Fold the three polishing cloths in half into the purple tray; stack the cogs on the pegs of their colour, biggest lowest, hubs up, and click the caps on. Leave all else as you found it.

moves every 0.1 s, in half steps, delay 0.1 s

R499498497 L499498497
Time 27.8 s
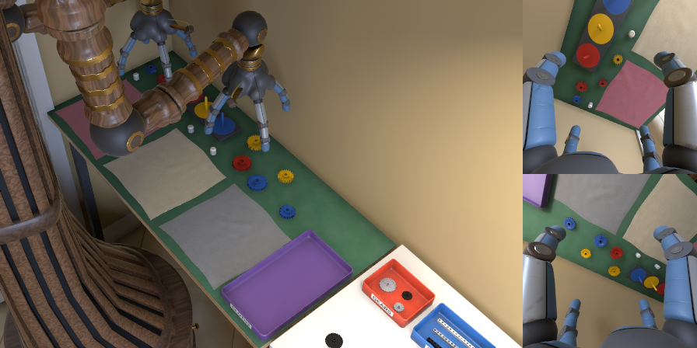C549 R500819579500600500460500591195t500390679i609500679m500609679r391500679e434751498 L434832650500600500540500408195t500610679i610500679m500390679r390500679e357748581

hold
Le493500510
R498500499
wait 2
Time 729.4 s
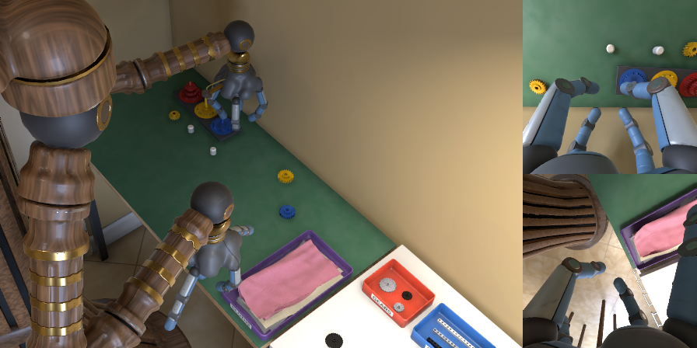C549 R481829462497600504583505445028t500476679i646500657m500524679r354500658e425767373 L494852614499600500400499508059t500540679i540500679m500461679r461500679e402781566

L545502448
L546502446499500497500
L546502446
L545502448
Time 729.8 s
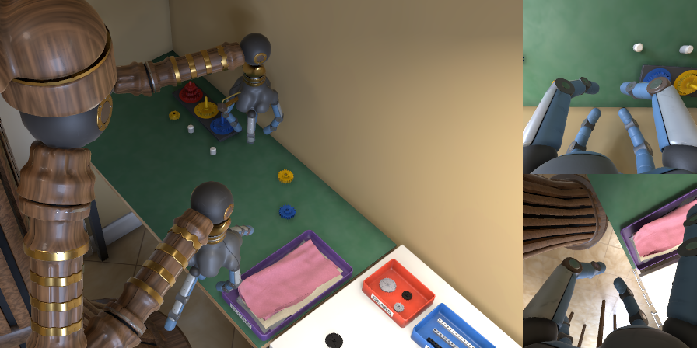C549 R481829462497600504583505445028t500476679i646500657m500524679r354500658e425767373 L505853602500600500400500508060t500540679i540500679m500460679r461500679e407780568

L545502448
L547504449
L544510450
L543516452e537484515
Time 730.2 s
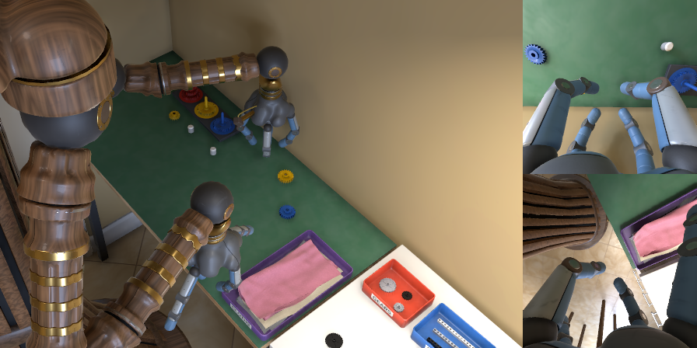C549 R481829462497600504583505445028t500476679i646500657m500524679r354500658e425767373 L516854590500600500400500508060t500540679i540500679m500460679r461500679e414778570

L539524455
L536530462
L527538471
L514544485
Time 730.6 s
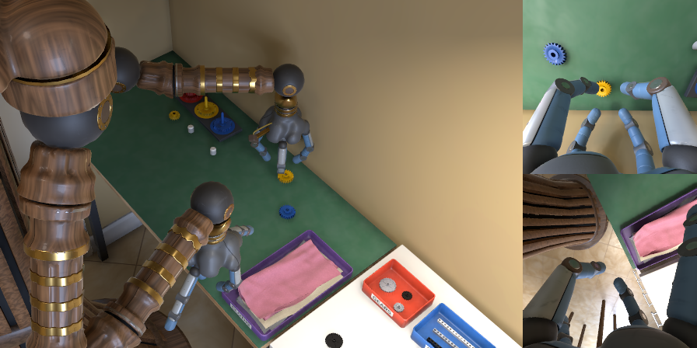C549 R481829462497600504583505445028t500476679i646500657m500524679r354500658e425767373 L525860580500600500400499508060t500540679i540500679m500460679r461500679e423774572

L503540493
L499530497
L497522501
L496516503
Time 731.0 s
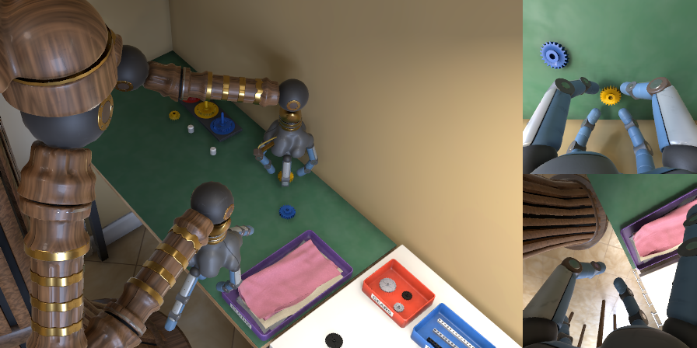C549 R481829462497600504583505445028t500476679i646500657m500524679r354500658e425767373 L528869578500600500400500508060t500540679i540500679m500460679r461500679e427773572

L497510501
L498508499
L498506499
L499504502
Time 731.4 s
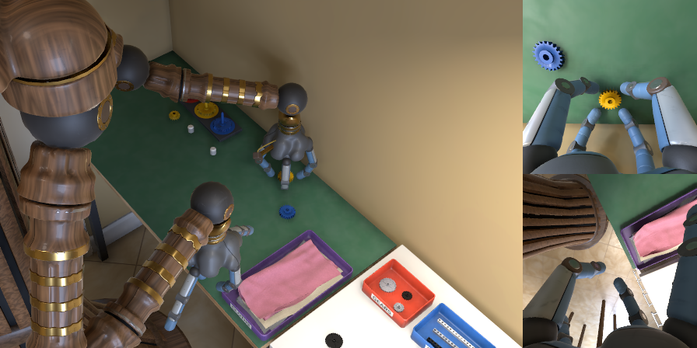C549 R481829462497600504583505445028t500476679i646500657m500524679r354500658e425767373 L527872578500600500400500508060t500540679i540500679m500460679r461500679e427773571

hold
hold
hold
L496500498
hold
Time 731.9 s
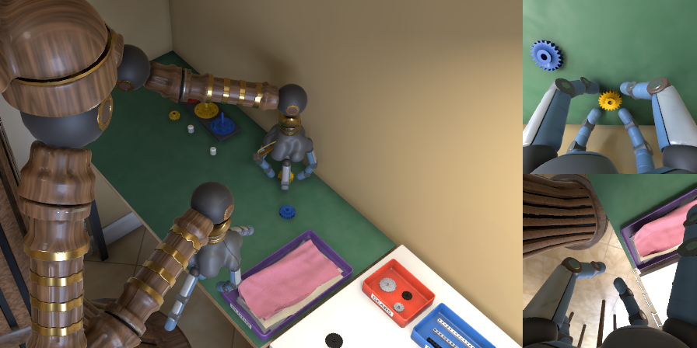C549 R481829462497600504583505445028t500476679i646500657m500524679r354500658e425767373 L528873578500600500400500508060t500540679i540500679m500460679r461500679e427773571

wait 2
Lt500496500i495500500m500505500r505500500
hold
Lt500496500m500505500
L499500502t500496500i495500500m500505500r505500500
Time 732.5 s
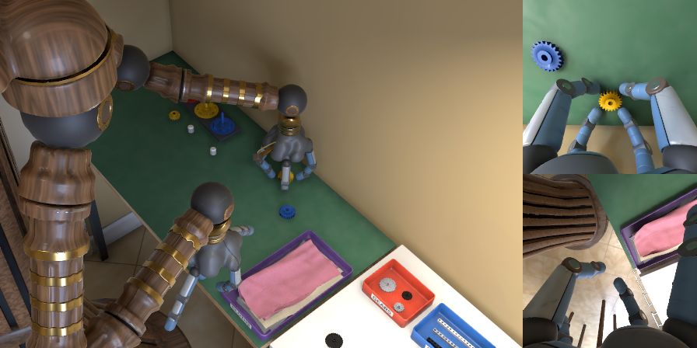C549 R481829462497600504583505445028t500476679i646500657m500524679r354500658e425767373 L528873578500600500400500508053t500537679i537500679m500463679r464500679e427773571

Lt500496500i495500500m500505500r505500500
Lt500496500i495500500m500505500r505500500
L496500503t500496500i494500500m500505500r505500500
Lt500496500i494500499m500505500r505500500
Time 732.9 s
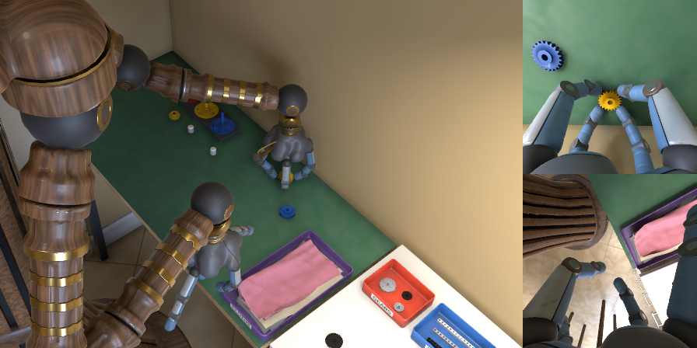C549 R481829461497600504583505445028t500476679i646500657m500524679r354500658e425767373 L528873578500600500400500508044t500532679i534500679m500468679r468500679e428772571

Lt500495500i494500500m500501500r505500500
Lt500498499i495500498m500505498r504500498
Lt500495497i490500495m499510495r509500495
Lt500491495i484500492m499516492r515500492
Lm500516492
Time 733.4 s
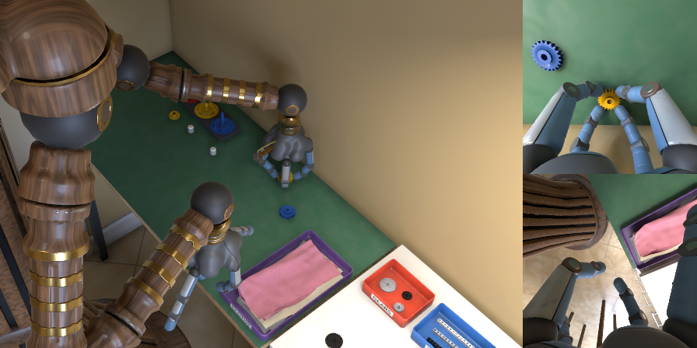C549 R481829462497600504583505445028t500476679i646500657m500524679r354500658e425767373 L528873578500600500400500508039t500529679i530500679m500471679r472500679e427773572

Lm500515493
hold
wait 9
L495482502
L493464505
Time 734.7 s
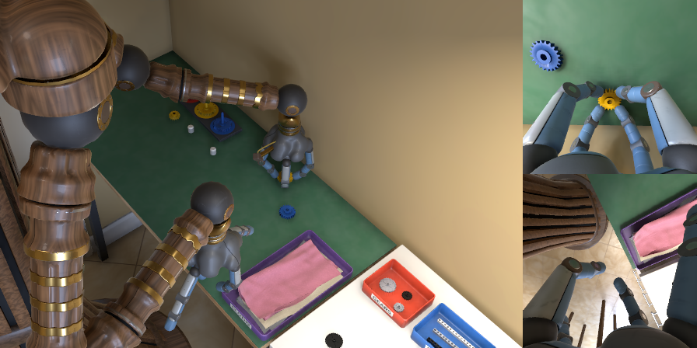C549 R481829462497600504583505445028t500476679i646500657m500524679r354500658e425767373 L527872578500600500400500508037t500529678i529500679m500472678r472500679e427773571

L486450515
L475446524
L465450532
L459456540
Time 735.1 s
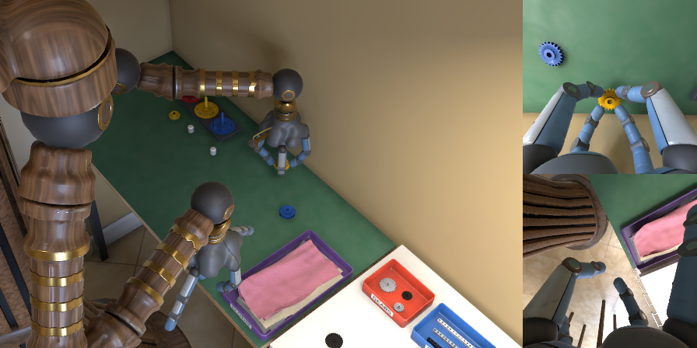C549 R481829462497600504583505445028t500476679i646500657m500524679r354500658e425767373 L524861582501600500400501508037t500529678i529500679m500472678r472500679e422775571

L455466547501500503500
L451474552
L449482555
L449488555
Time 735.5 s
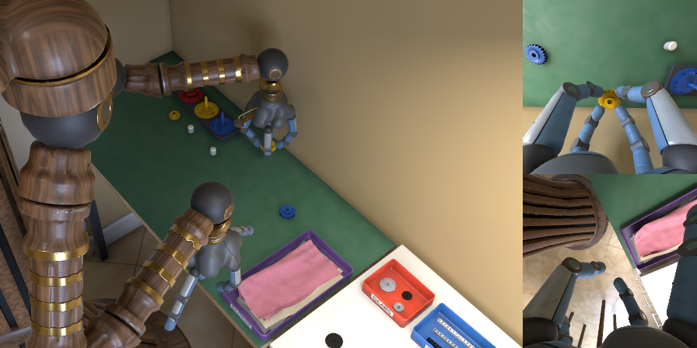C549 R481829462497600504583505445028t500476679i646500657m500524679r354500658e425767373 L514854593500600500400500508037t500529678i529500679m500472678r472500679e413778569

L447490555
L447490555
L446492556
L448492557e479504503
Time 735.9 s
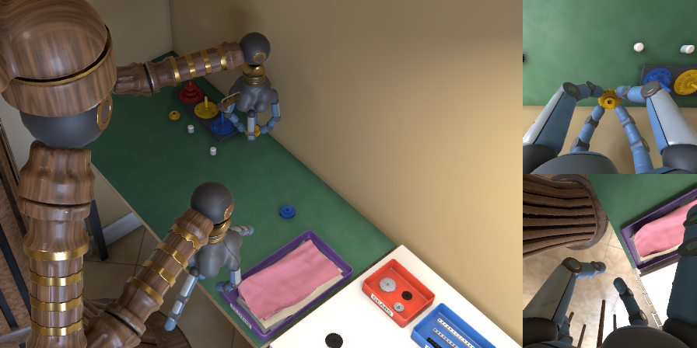C549 R481829462497600504583505445028t500476679i646500657m500524679r354500658e425767373 L502852605500600500400500508037t500529678i529500679m500472678r472500679e406780567

L449492555
L449492555
L449494555
L449496555
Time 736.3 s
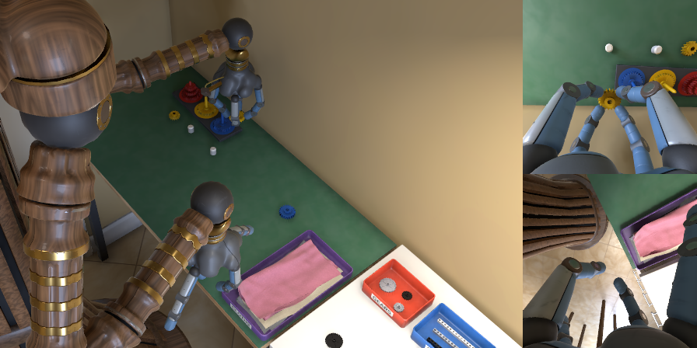C549 R481829462497600504583505445028t500476679i646500657m500524679r354500658e425767373 L491851618500600500400500508037t500529678i529500679m500472678r472500679e401781566

L447500555i485501493m500514494r514499493
L447500555
L448500557
L449500555
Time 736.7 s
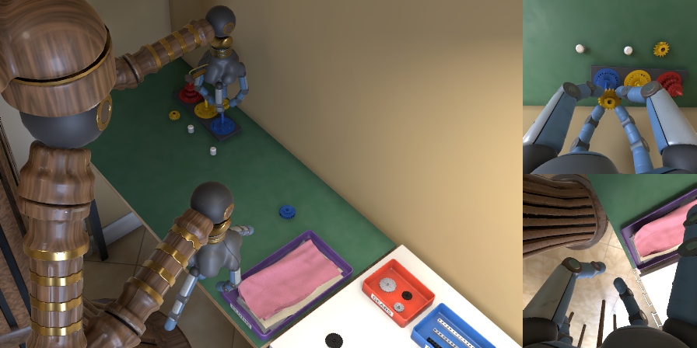C549 R481829462497600504583505445028t500476679i646500657m500524679r354500658e425767373 L480851630500600500400500508037t500529678i529500679m500472679r472500678e398782566

L453500551
L460502543
L468502534
L479502521
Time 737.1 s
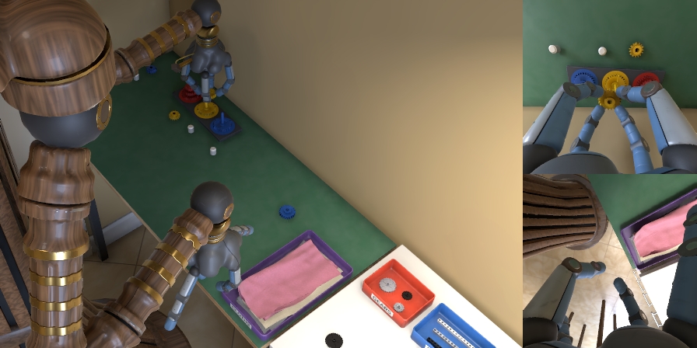C549 R481829462497600504583505445028t500476679i646500657m500524679r354500658e425767373 L470852641500600500400500508037t500529678i529500679m500472679r472500678e396781568

L489502510
L495504502
L498502499
hold
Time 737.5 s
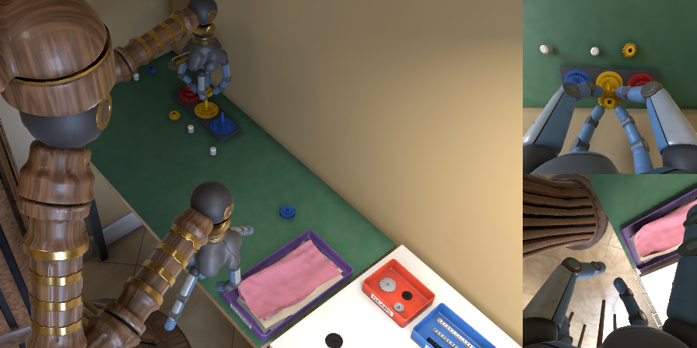C549 R481829462497600504583505445028t500476679i646500657m500524679r354500658e425767373 L468853643500600500400500508037t500529678i529500679m500472679r472500678e396781569

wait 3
L499500497
hold
L498502499
L498506499
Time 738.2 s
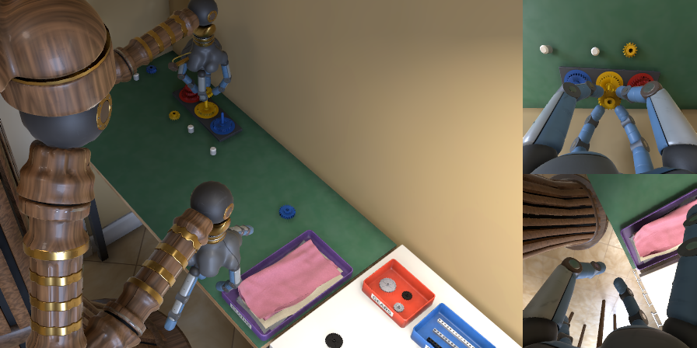C549 R481829462497600504583505445028t500476679i646500657m500524679r354500658e425767373 L469853643500600500400500508037t500529678i529500679m500472679r472500678e396781568

L498508499
L498508499
L498508499
L498508499
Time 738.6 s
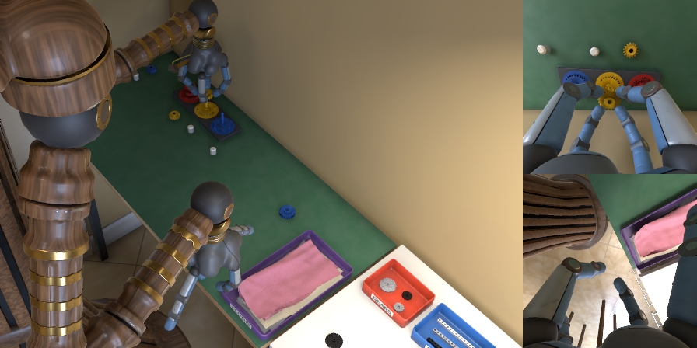C549 R481829462497600504583505445028t500476679i646500657m500524679r354500658e425767373 L469855643500600500400500508037t500529678i529500679m500472679r472500678e396781569

L498510499
L500510500t500490495
L501508498
L499508497
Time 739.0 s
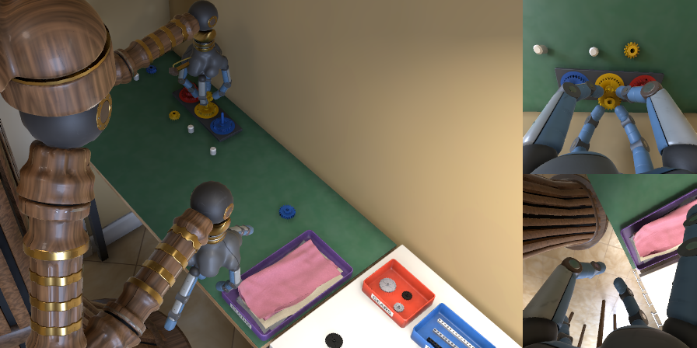C549 R481829462497600504583505445028t500476679i646500657m500524679r354500658e425767373 L469857643500600500400500508037t500529678i529500679m500472679r472500678e396781569

L496508498
L498508499
L498510499
L498510499
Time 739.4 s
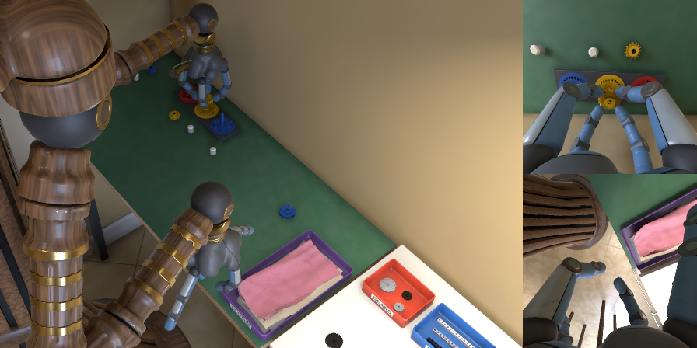C549 R481829462497600504583505445028t500476679i646500657m500524679r354500658e425767373 L469860643500600500400500508037t500529678i529500679m500472679r472500678e396781569

L498508499
L498508499
L498508499
L500508500
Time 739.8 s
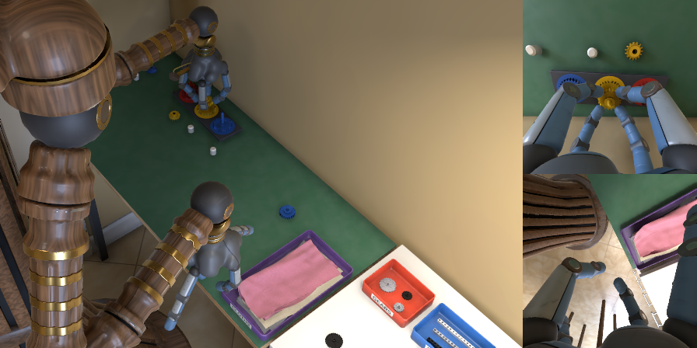C549 R481829462497600504583505445028t500476679i646500657m500524679r354500658e425767373 L469862643500600500400500508037t500529678i529500679m500472679r472500678e396781569

L500508500
L498510499
L499510497
L499508497
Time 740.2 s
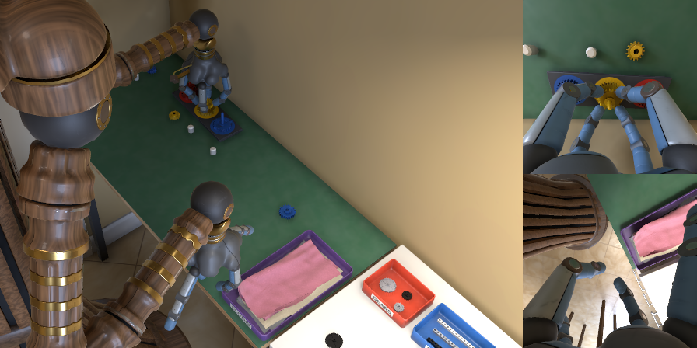C549 R481829462497600504583505445028t500476679i646500657m500524679r354500658e425767373 L469865643500600500400500508037t500529678i529500679m500472679r472500678e397781569

L498508499
hold
hold
hold
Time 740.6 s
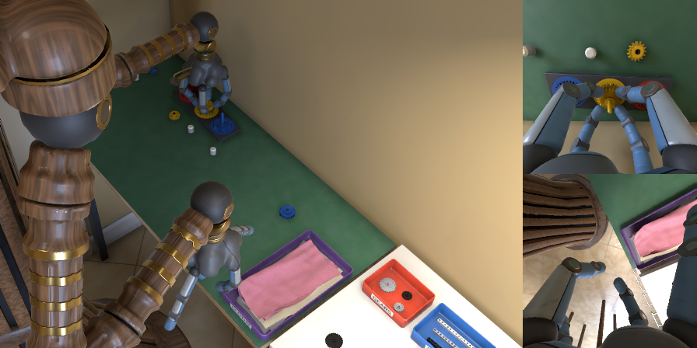C549 R481829462497600504583505445028t500476679i646500657m500524679r354500658e425767373 L469866643500600500400500508037t500529678i529500679m500472679r472500678e397781569

Lt500493497i489500495m500511495r511499495
Lt500498499i496500499m500504499r504500499
Lt500501500i501500500m500499500r499500500
Lt500501500i501500500m500499500r499500500
Lt500502499i502500499m500498499r498500499
Lt500502500i502500500m500498500r498500500
Lt500506500i506500500m500493500r493500500
